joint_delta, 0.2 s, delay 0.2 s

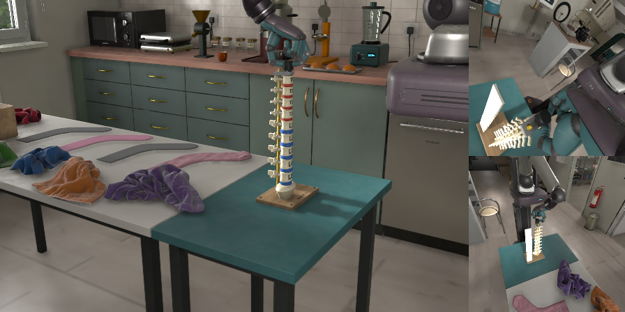R joints 22 39 28 95 151 -88 -7, 433 -73 353, -1 -1 -100, -91 -42 1, 10, tips 16 30 106, 18 63 107, 7 46 63, -10 43 56, -22 42 51. Torso joints 792. Base. Camera -64 1127 561, 45 -83 -32, -88 -47 -1

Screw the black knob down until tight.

R507500496494502499501501t500498500i500502500m500499501r500500500l500500500 B500500500
